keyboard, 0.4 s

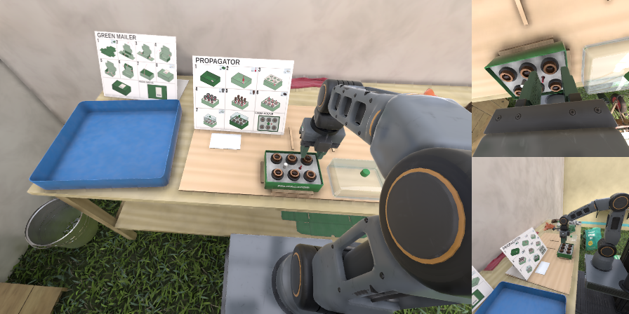R 220 458 354, 0 100 0, 99 0 -11, 36. Base. Camera 553, 0 81 59, 100 0 0

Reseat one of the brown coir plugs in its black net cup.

> f22 x4
